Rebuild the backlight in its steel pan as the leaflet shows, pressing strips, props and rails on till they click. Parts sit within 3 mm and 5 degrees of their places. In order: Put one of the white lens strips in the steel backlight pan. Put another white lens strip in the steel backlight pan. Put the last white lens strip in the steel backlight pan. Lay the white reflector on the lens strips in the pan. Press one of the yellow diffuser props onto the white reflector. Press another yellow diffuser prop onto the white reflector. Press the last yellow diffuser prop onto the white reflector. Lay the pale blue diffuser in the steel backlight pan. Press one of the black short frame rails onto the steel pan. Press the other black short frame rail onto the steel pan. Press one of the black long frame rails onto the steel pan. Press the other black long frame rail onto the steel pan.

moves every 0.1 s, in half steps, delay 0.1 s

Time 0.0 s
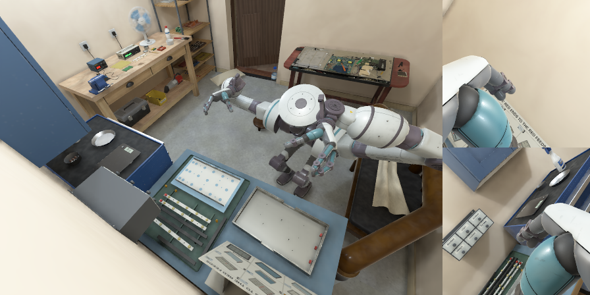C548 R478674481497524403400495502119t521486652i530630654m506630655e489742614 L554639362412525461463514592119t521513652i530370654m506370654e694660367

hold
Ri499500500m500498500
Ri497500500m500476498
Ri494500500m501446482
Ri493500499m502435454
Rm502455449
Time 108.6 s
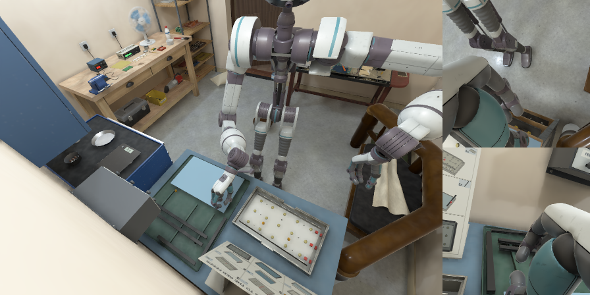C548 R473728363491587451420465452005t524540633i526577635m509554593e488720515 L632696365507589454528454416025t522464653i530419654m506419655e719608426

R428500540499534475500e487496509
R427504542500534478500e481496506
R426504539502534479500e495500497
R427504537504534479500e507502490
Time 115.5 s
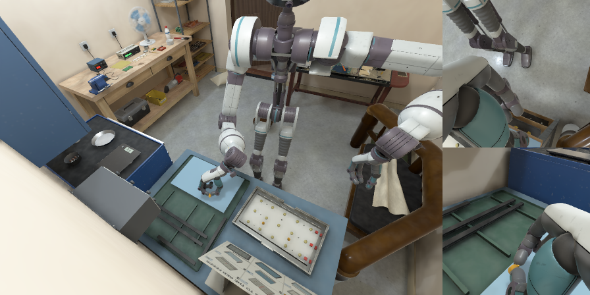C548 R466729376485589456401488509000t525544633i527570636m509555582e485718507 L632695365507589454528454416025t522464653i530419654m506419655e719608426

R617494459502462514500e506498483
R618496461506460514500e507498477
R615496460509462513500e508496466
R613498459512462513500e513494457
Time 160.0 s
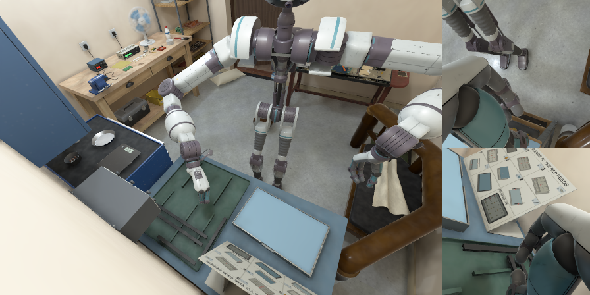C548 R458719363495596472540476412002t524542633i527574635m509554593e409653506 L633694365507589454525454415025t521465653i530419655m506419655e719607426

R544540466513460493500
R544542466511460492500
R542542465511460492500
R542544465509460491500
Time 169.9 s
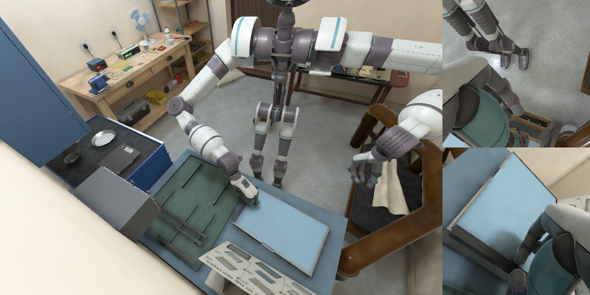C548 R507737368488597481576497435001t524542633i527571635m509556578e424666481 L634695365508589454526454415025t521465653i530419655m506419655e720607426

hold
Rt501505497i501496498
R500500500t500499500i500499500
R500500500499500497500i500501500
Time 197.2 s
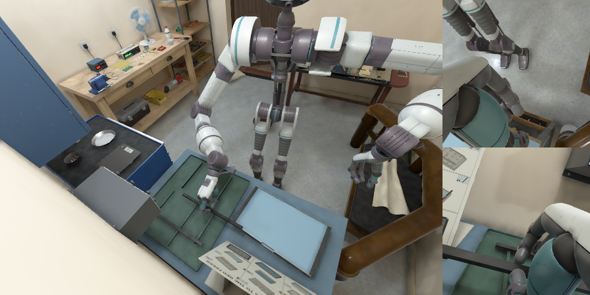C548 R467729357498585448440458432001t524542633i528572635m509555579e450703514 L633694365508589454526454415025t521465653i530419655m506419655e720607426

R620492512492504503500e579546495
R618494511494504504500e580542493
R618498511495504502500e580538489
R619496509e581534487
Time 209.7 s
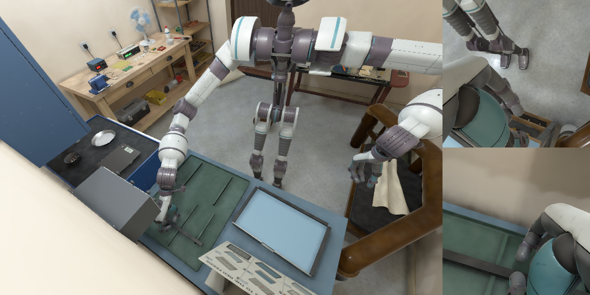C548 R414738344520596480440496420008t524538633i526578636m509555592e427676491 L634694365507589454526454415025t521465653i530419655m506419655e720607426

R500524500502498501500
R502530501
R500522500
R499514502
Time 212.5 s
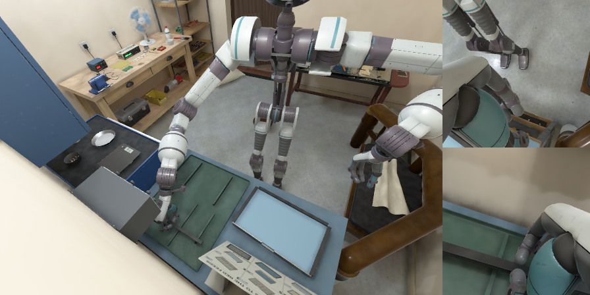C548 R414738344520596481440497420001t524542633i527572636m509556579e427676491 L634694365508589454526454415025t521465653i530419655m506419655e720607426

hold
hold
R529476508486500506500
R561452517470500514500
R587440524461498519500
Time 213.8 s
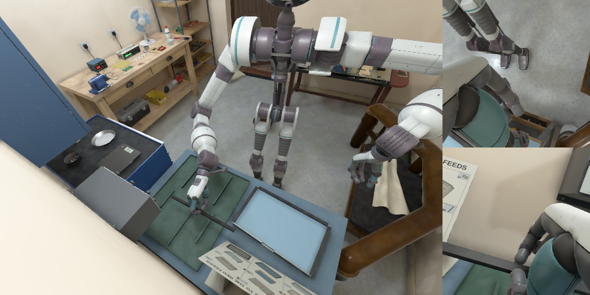C548 R458716348498579439446448434001t524542633i527572636m509556579e452703511 L634694366507589454526454415025t521465653i530419655m506419655e720607426

R624496473505504494500e578538448
R619504464513506491500e574526430
R616510458520504488500e573516418
R610516451526504484500e571508404
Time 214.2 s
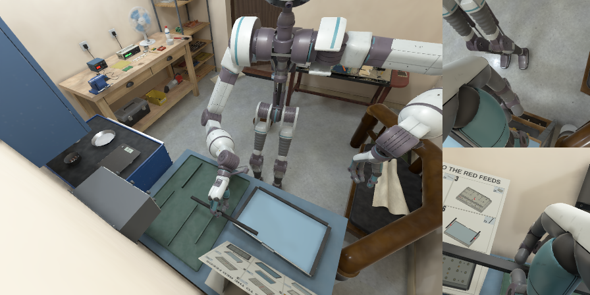C548 R482715343500582443441454434001t524542633i527572636m509556579e467709498 L633694365508589454526454415025t521465653i530419655m506419655e720607426

R606524446530504481500e573500396
R598524440533504479500e552480385
R593526437536502478500e514452375
R580528435538502479500e505438375
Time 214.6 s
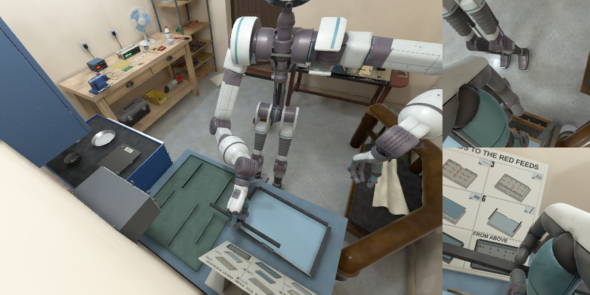C548 R503721332511591461435476428001t524542633i527572636m509556579e477706476 L634694365508589454526454415025t521465653i530419655m506419655e720607426

R572532438538502479500e532446384
R570530437536502478500e561454394
R566532441534500477500e569456405
R550542454527500482500e557466428
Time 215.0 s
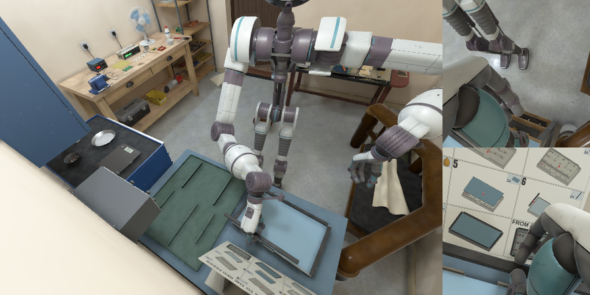C548 R518728320525596484433505426001t524542633i527572636m509556579e486696454 L633694365508589454525454415025t521465653i530419655m506419655e719607426

R532550469517500488500e541478456
R514542487
hold
R497498501
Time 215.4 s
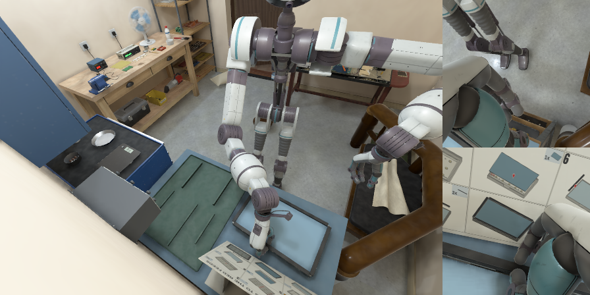C548 R525735315532595495434518427001t524542633i527572636m509556579e491693448 L634694365508589454526454415025t521465653i530419655m506419655e720607426

hold
hold
R498506499502502501500
R497514501
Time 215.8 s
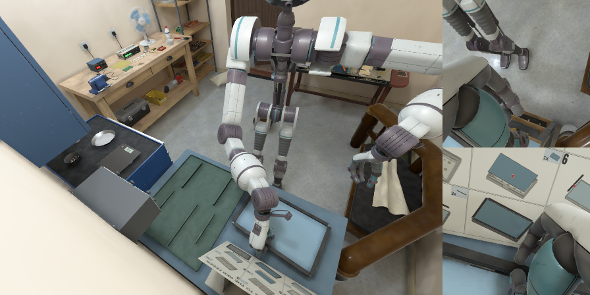C548 R525735315532595494433518427001t524542633i527572636m509556579e491693448 L634694365507589454526454415025t521465653i530419655m506419655e720607426

R497516501
R499514502499500502500
R503510504496500503500
R505506507494500504500
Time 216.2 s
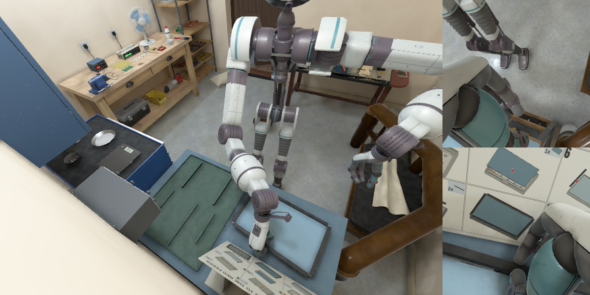C548 R524738315531595494433518428001t524542633i527572636m509556579e492694449 L633694365508589454526454415025t521465653i530419655m506419655e720607426

R505504507489500508500
R504504506485500512500
R504506506478500516500
R502506505476500517500
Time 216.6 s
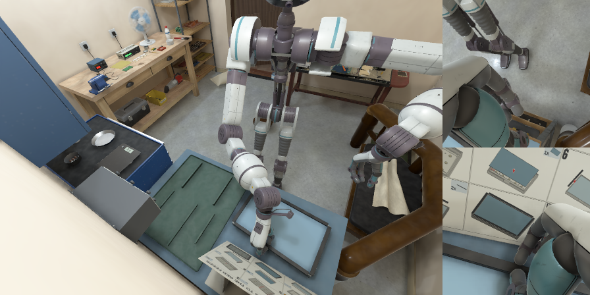C548 R525739316525596487432507427001t524542633i527572636m509556579e491697453 L634694365507589454526454415025t521465653i530419655m506419655e720607426

R502506505482500513500
hold
hold
Rt501508498
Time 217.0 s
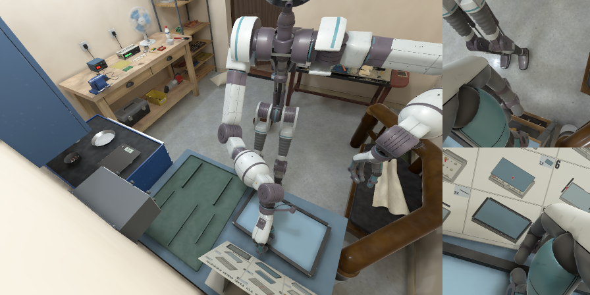C548 R525739316518596477432495427001t524543632i527573636m509556579e491699456 L634694366507589454526454415025t521465653i530419655m506419655e720607426

hold
R500504500t500504499i501494497
R500502500t500500499i500499500
R500500500501500498500t500499500i500501500
R497498501503498499500t500499500
R497496501503496499500t500502500i501496498m500498513
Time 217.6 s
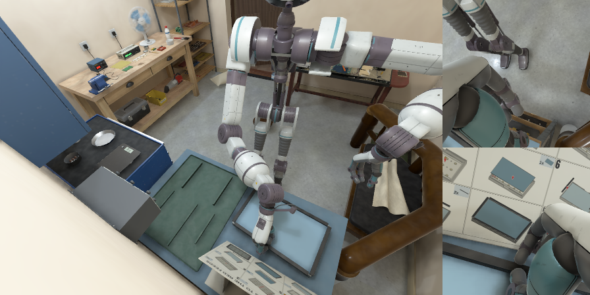C548 R525739316518596478432496427002t524542632i527573636m509556579e491699456 L634694365508589454526454415025t521465653i530419655m506419655e720607426

Rt501506498i502492496m500498510
Rt501509497i502489495m500500503
Rm500500496
hold
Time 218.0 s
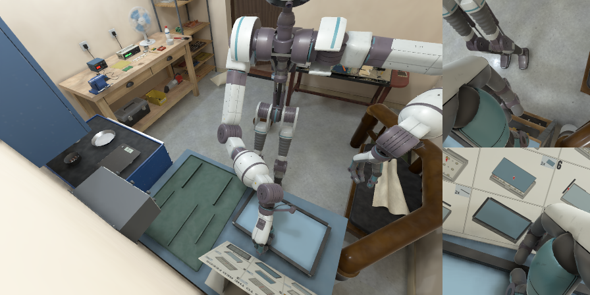C548 R525738316518596479433497426000t524543632i527572636m509554585e491698455 L634694365507589454526454415025t521465653i530419655m506419655e720607426

Rm500500496
R499506502t501509496m500500496
R499514502
R500522500m500501497
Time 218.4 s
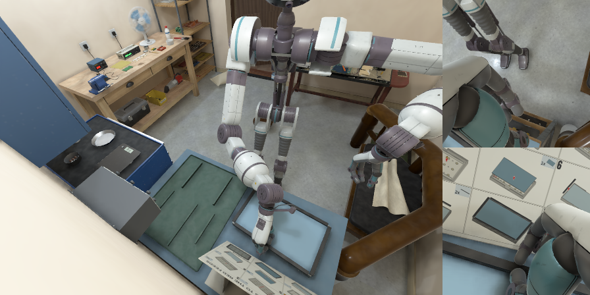C548 R525739316518596479433497426000t524543632i527572636m509554581e491698456 L634694365507589454526454415025t521465653i530419655m506419655e720607426

R500528500
R500530500e498504504
R500530500e496504503
R499522502
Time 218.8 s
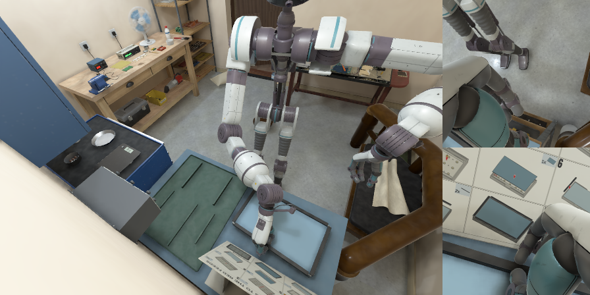C548 R525739316518596478433496426001t524542631i527572635m509555579e491698455 L634694366508589454525454415025t521465653i530419655m506419655e719607426

R499514502
R497504501
R497496501
R497492501
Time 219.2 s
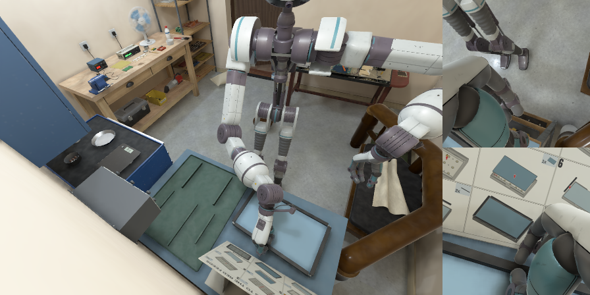C548 R525739316518596479433497426001t524542632i527572636m509555579e490698455 L634695365508589454526454415025t521465653i530419655m506419655e720607426

R499492502
hold
hold
hold
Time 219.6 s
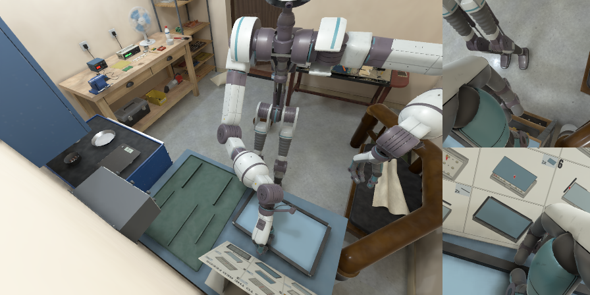C548 R525739316518596479433497426001t524543633i527572637m509555579e490698455 L634694365507589454526454415025t521465653i530419655m506419655e720607426

Rt501507497i502492495
Rt500502499i500497498
R497496501t500499500i500501500
hold
Rt500498500i500502500
Rt500498500
Rt500496500i499504499
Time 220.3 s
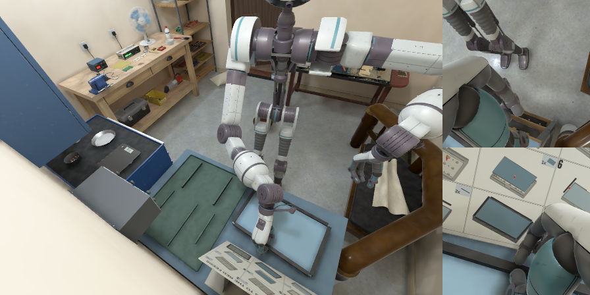C548 R525739316519596479433497426002t524541633i527573637m509555579e490698455 L634694365507589454526454415025t521465653i530419655m506419655e720607426

Rt500496500i499508499m500499504
Rt500498500i499508498m500499508
Ri500502499m500498509
Rm500500508
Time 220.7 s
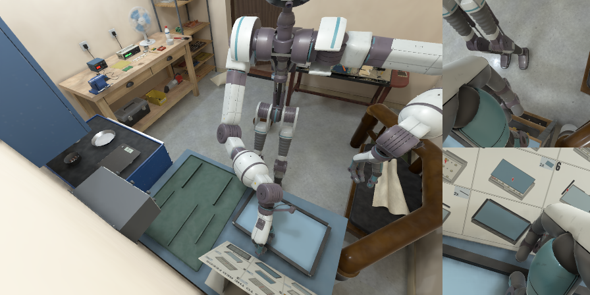C548 R524738316519596479433497426009t524538633i526580635m509554585e490698456 L633694365507589454526454415025t521465653i530419655m506419655e719607426

Ri500498500m500501506
hold
R500492500i500499500
R499476502
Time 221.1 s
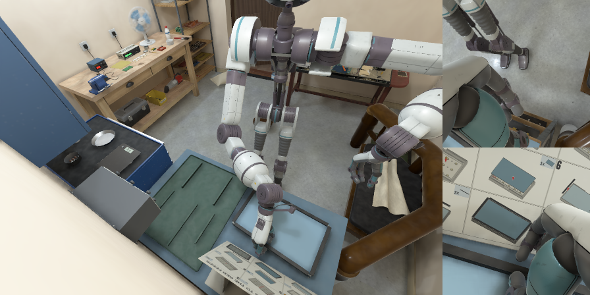C548 R525738316519596479433497426008t524538633i526578635m509554592e490698455 L634694365507589454526454415025t521465653i530419655m506419655e720607426

R496452507497500501500
R493432514495500502500t500498500i500503500e477496506
R482418531490500506500t500494501i499506500e463502519
R471412544485502512500t500491502i499509500e454508533
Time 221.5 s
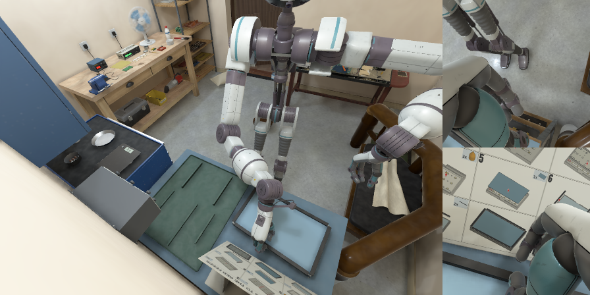C548 R523728318518596476433494426010t524537633i526580635m509555592e486698457 L634694365507589454526454415025t521465653i530419655m506419655e720607426

R465416556481502515500t500489502i499510500e450516546
R462418561479502514500i499507500e446514553
R458424566477502515500t500496499
R453432570473502518500
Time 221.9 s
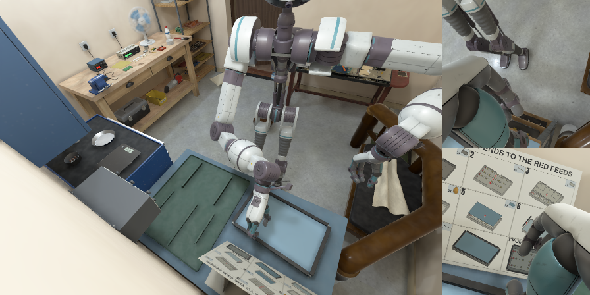C548 R516710329508593463433477429027t524526635i525591635m509555592e475701467 L634694365507589454526454415025t521465653i530419655m506419655e720607426

R447450578472502519500
R446460576473502518500e438514587
R463478551483500512500
R486492520493500505500
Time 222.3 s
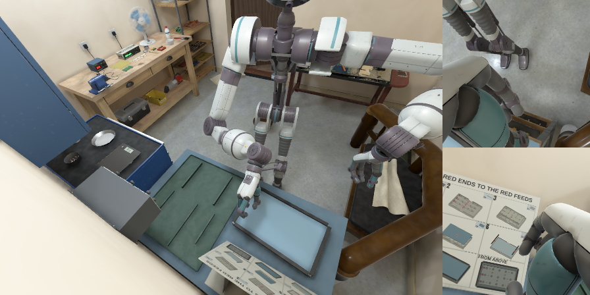C548 R506699343496584446437457436027t524525633i525591635m509555592e465703483 L634694366507589454526454415025t521465653i530419655m506419655e720607426

R500502500
hold
hold
hold
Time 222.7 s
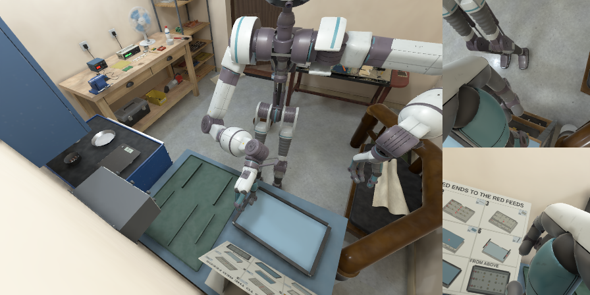C548 R505699343496584445437455437027t524525633i525591635m509555592e465704483 L634695365507589454526454415025t521465653i530419655m506419655e720607426

hold
R497500501
R497500501
hold
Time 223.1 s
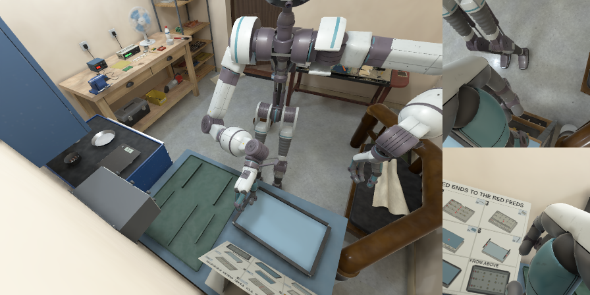C548 R505699344495584445437455437027t524525633i525591635m509555592e464704483 L633694366508589454526454415025t521465653i530419655m506419655e720607426

hold
hold
hold
hold
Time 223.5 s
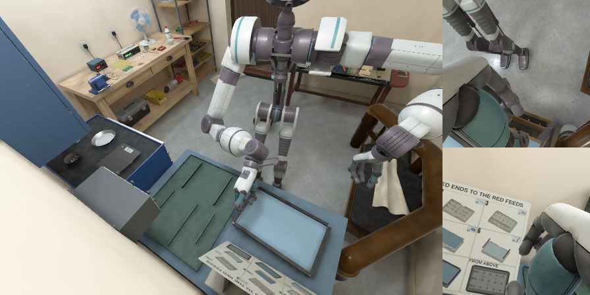C548 R504699344495584445437455437027t524525633i525591635m509555592e464704484 L634694365507589454526454415025t521465653i530419655m506419655e720607426

hold
hold
hold
hold
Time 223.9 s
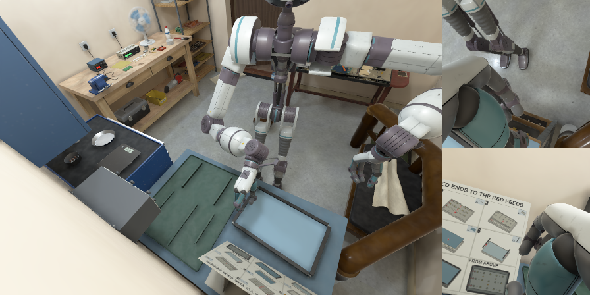C548 R504699344495584445437455437027t524525633i525591635m509555592e464704483 L634694365508589454526454415025t521465653i530419655m506419655e720607426

done
